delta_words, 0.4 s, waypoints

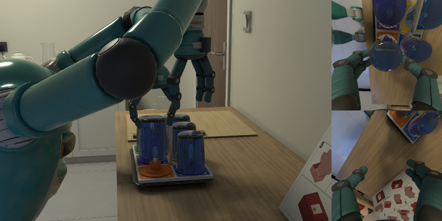R 51 173 860, 0 100 0, 62 0 79, 87, tips 0 -53 146, 12 51 147, -12 51 146. L -34 264 1025, 0 100 -1, 99 0 14, 62, tips 0 39 145, 12 -42 146, -12 -38 146. Base. Camera 436, 0 22 97, 100 1 0

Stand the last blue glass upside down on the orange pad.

R away 1 tipaway 0 open 1t500499500i500500500m500500500 L down 2 tipaway 0 close 15t500474494i500520497m500521496 B500500500
